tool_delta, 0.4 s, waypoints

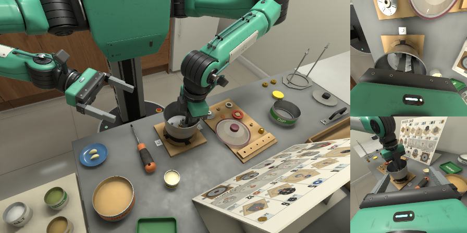R -126 368 381, 94 26 -23, -23 0 -97, 110. L 75 476 407, 0 100 0, 29 1 -96, 15. Base. Camera 550, 4 74 67, 100 -6 0

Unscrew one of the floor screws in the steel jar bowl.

R500500500 L501500501500500602500 B500500500
